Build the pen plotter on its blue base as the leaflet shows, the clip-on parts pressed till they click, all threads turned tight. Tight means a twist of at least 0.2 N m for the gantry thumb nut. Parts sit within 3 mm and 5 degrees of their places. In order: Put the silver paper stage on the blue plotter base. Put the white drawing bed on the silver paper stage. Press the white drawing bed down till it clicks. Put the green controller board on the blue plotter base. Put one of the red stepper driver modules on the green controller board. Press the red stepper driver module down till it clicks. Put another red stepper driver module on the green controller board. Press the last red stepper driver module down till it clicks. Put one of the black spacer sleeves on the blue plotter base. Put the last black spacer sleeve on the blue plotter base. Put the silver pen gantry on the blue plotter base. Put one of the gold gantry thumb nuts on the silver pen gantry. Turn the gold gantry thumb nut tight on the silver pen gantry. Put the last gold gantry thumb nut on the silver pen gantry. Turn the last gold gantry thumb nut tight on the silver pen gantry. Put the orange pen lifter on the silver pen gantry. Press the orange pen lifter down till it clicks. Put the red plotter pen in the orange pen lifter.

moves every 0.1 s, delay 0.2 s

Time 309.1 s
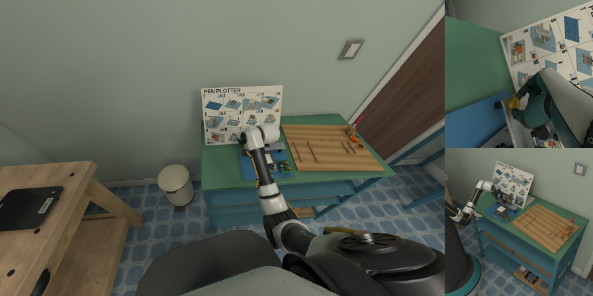C550 R528646375517597520432497574006t511532623i515562625m506545563r490542556l478541551e543629277 E485548

hold
R497499498500504499500t511530487i505473487
R497499498499507499500
R497499498499508500500
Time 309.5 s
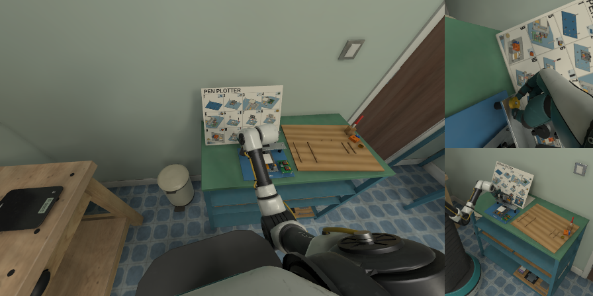C550 R528646375518596519436497577007t511532623i515562625m506545562r490543556l478542551e542629276 E485548

R497499497499508500500t512531487i504473488
R497499497500508500500
R497499497500508500500t514531486
R497499497499508500500
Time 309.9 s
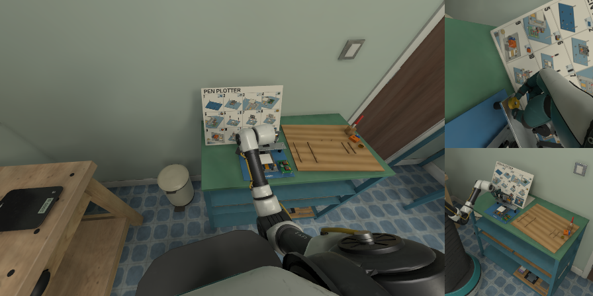C550 R528646375520596517444497583006t510532623i517561624m506545562r490543556l478542551e538629276 E485548

R496499497499507500500
hold
R497499497500502500500t517531486
hold
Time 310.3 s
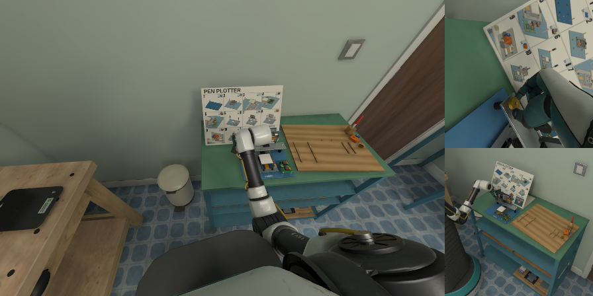C550 R528646375522596515453497588006t509532623i516561624m506545562r490543556l478542551e535629275 E485548

hold
R497499497499503500500
R497499498499505500500t518531486i504474489
R497499498499506500500
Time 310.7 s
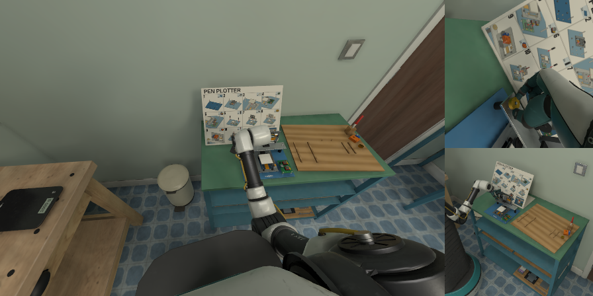C550 R528646375522596515454497589006t509532623i516561624m506545562r490543556l478542551e535630275 E485548

R497499498499507500500
R497499497499507500500t519531485
R497499497499506500500
hold
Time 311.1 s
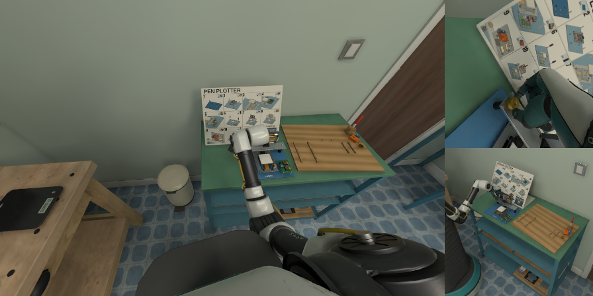C550 R528646376523596513461497592006t510532623i518561625m506545562r490543556l478542551e532629275 E485548

hold
Rt520531485i503473488
hold
hold
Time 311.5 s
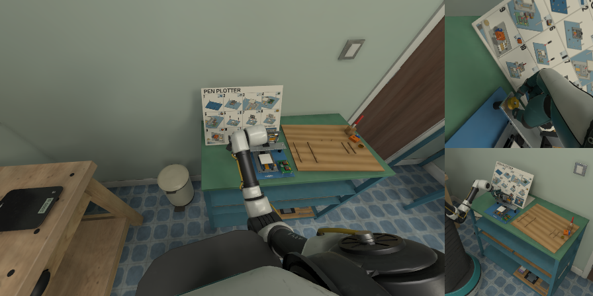C550 R529646376523597512465497594006t510533623i518561625m506545562r490543556l478542551e531629275 E485548

R493499497500501501500t505527488i505475488
hold
hold
R499498498500500500500t510522491i505475488
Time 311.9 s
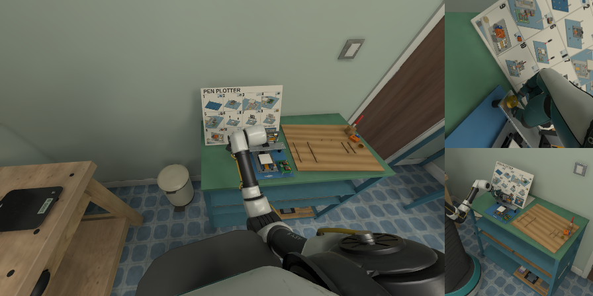C550 R529646376525596512466498594001t510536622i516559624m506545562r490543556l479542550e530629275 E485548

Rt508513495i505474488
Ri505475488
Rt507510496
R500498499500500500500t507511495i505474487
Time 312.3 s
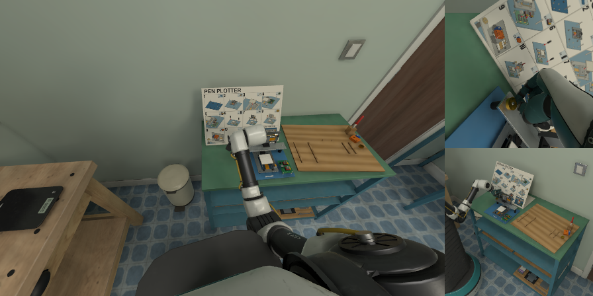C550 R530646376526596512466497594000t511552616i516556624m506545562r490543556l478542550e531629275 E485548

Ri505473487
Rt507512495
Rt507512494i505475487
Rt507512493
Rt507508494i505478489m500500501r500500501l500500501
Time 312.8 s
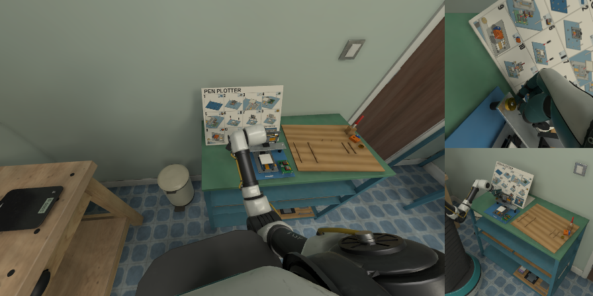C550 R530646377526596512466497594000t510552618i517555624m506545562r490543556l478542550e531629275 E485548

Rt505494501i503493497m500499505r500499502
Rt504477505i501510502m500499509r500499505l501498505
Rt503471506i500517503m500499507r500498505l501497508
R500499497t503473506i499517503m500500506l501498508
Rt504477505i498509501m500500504r500500502l500499506
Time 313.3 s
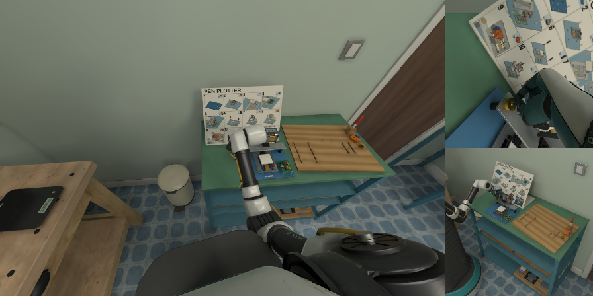C550 R530646377526596512466497594000t511548617i518556624m506544567r490542558l478541552e531629275 E485548

Rt505487503r500500502l499500504
Rt501499501i499498499r500500502l499500504
Rt500505500r500500502
Rr500500502
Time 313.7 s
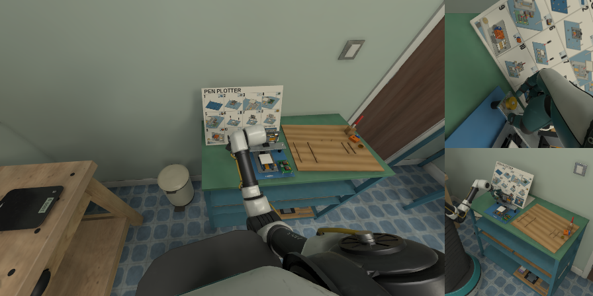C550 R530646377526596512466497594024t515519624i516572627m506544573r490541563l479539560e531629276 E485548

R499498498500496502500r500499501l500500501
R497498495499489503500i499500500r500499501
R496498494499483502500t500501500
R498498496500481501500t500501500l500500499
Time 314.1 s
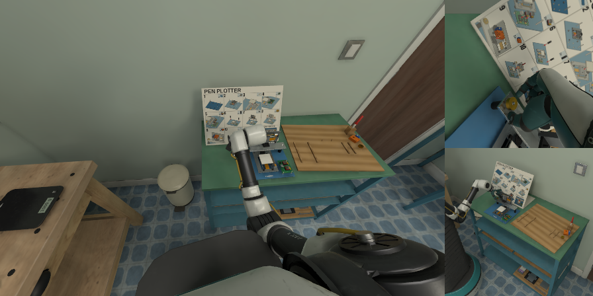C550 R529646376525596513464497593019t515523624i516570626m506544574r490541566l479539562e532629276 E485548

R499498498500482501500l500500498
R500498498500482500500
R500498499500481500500l500500498
R500498499500481501500
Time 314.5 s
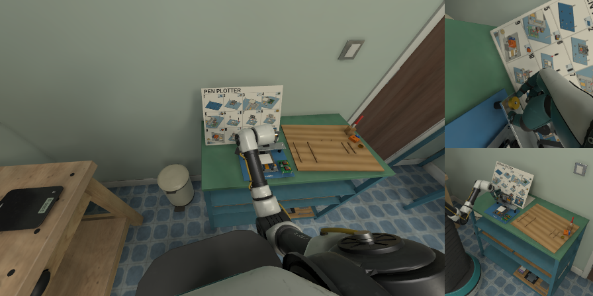C550 R528646375520597517442497581019t515524624i515570626m506544574r490540566l479539562e539629276 E485548

R501498499500482501500t500501501
R501498499500482500500
R500498499500486500500
R499498499500493501500
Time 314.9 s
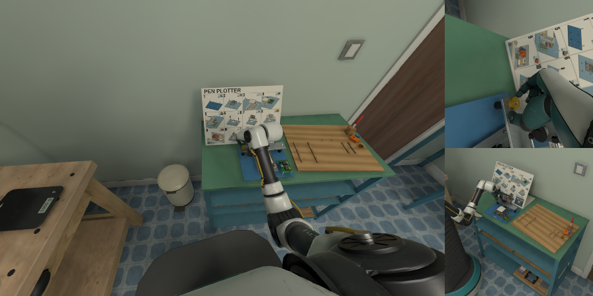C550 R528646375514597522422498562018t515524624i515570626m506544574r490540566l479539560e548628278 E485548

hold
hold
hold
hold
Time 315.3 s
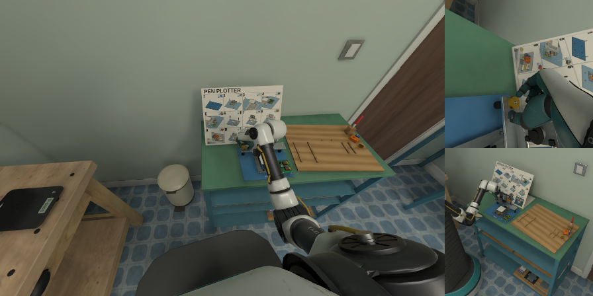C550 R528646375511597523414497551017t515525625i515570626m506544574r490540566l479539560e552627280 E485548

R499500498t500507500i501492500
R498501497501499499500
Ri500492500
R499501498500500500500t501507499i500497499
Rt502508498i501489498
Rt503520493i504477492m500500498r500500498l500500498
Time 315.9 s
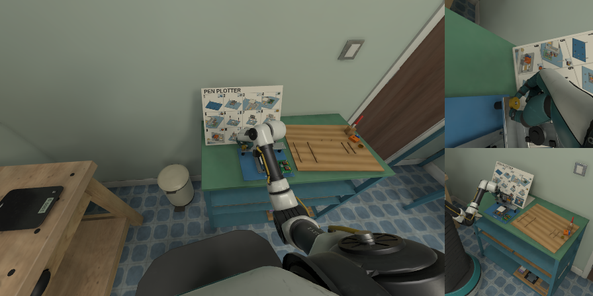C550 R528646375512596524414497551011t514529625i515566627m506544574r490540566l479539560e552627280 E485548

Rt504530487i506466485m500500497r500500497l501500497
Rt505533485i507463482m500500497
Rt505533486m500500497r500500497l501501497
Ri506465483m500500497r500500497
Rm500500497l500500498
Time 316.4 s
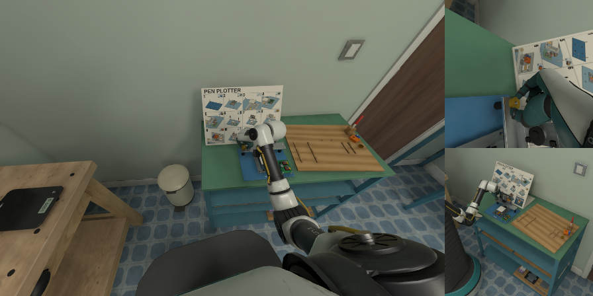C550 R528646375511596524414497551007t513532624i516563626m507544571r490540563l479539557e552627279 E485548

Rm500500497r500500497l500500498
hold
R498500497499504500500m500500497r500501497l500501498
R498500497499508500500
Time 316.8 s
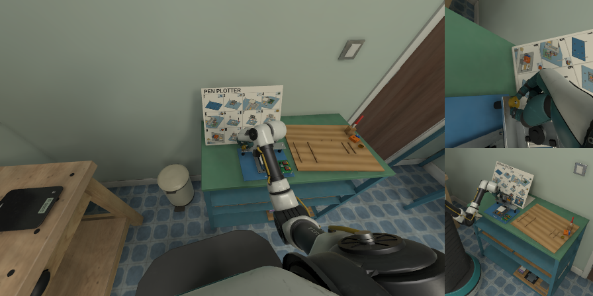C550 R528646375511596525414497551007t514532624i515563626m507544567r490540560l479540554e552627279 E485548

R497500497499510499500
R497500497500511499500t506532486m500500497r499501498l500501498
R498500497500511500500
R498500497499511500500
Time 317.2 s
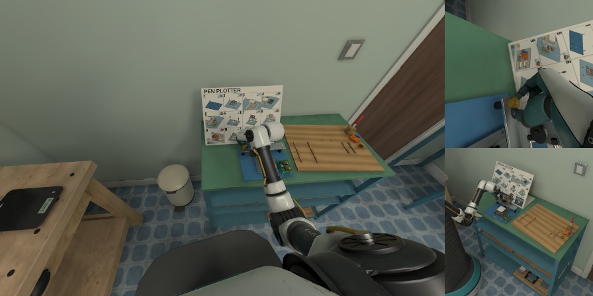C550 R528646375514596523421497561007t512532624i516562626m507544565r490541558l479541553e549628278 E485548

R498500497499511499500t509532486m500501499r500502499
R498500497499510499500
hold
R498500497499503499500t512533486i506467484
